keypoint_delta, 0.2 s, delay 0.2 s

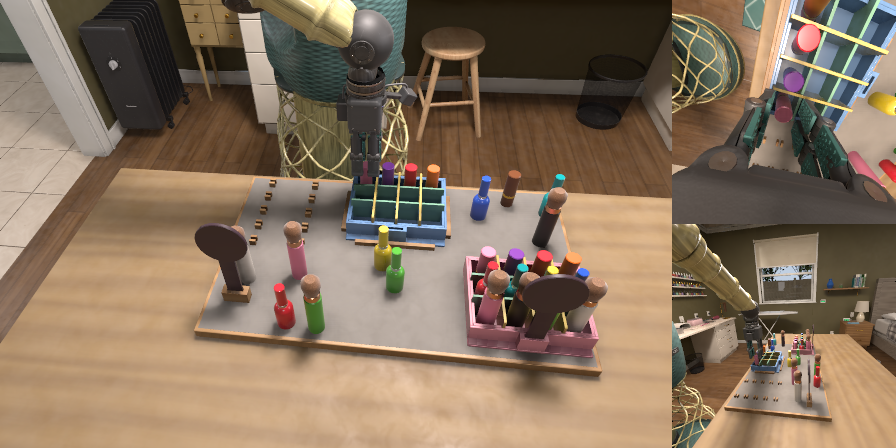R 31 567 704, 1 100 -1, -14 -1 -99, 34. Camera 679, -3 72 69, 100 5 0

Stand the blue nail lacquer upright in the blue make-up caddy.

R555453483499500499499499499
